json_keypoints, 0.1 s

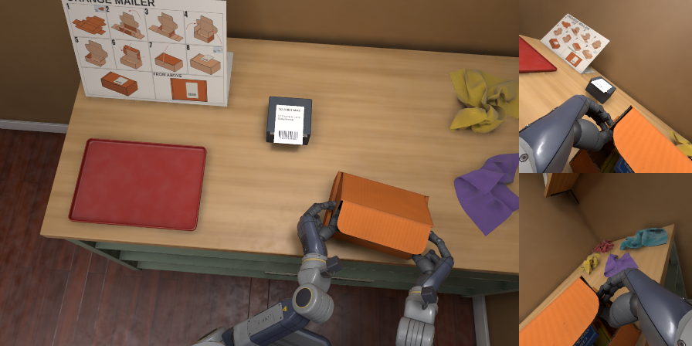R 515 -118 970, 76 54 -38, 58 -81 0, 9, tips 15 36 124, 27 60 127, 9 58 127, -10 43 56, -22 41 51. L 502 92 971, 83 -40 -37, -44 -90 -1, 3, tips 15 -40 124, 24 -58 126, 6 -57 127, -10 -43 56, -22 -42 51. Base. Camera 191 168 1941, 32 12 -94, 37 -93 1
{"right": {"points": [424.7, -181.8, 1015.6, 507.0, -105.8, 970.1, 523.7, -129.2, 970.2], "thumb": [14.7, 35.6, 124.0], "index": [26.8, 60.5, 126.6], "middle": [9.3, 58.2, 127.0], "ring": [-10.1, 43.3, 55.7], "little": [-21.9, 41.4, 51.1]}, "left": {"points": [402.2, 140.4, 1015.7, 497.4, 81.8, 970.7, 507.4, 102.3, 970.9], "thumb": [14.6, -39.6, 124.1], "index": [24.4, -57.9, 126.1], "middle": [6.5, -56.8, 127.5], "ring": [-10.4, -43.1, 56.0], "little": [-22.0, -41.7, 50.7]}, "base": [0.0, 0.0, 0.000]}

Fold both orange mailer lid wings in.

{"right": {"points": [410.8, -186.5, 1018.8, 487.8, -104.7, 972.2, 511.6, -136.9, 972.2], "thumb": [14.7, 28.6, 124.0], "index": [26.8, 66.5, 125.6], "middle": [9.3, 68.1, 126.0], "ring": [-10.1, 42.3, 57.7], "little": [-21.9, 40.4, 53.1]}, "left": {"points": [406.5, 137.9, 1012.4, 499.6, 77.8, 965.1, 508.8, 95.6, 965.1], "thumb": [16.6, -50.5, 120.1], "index": [22.4, -49.9, 123.1], "middle": [5.5, -45.8, 122.5], "ring": [-10.7, -42.6, 55.6], "little": [-21.4, -41.5, 51.1]}, "base": [0.0, -0.1, -0.001]}
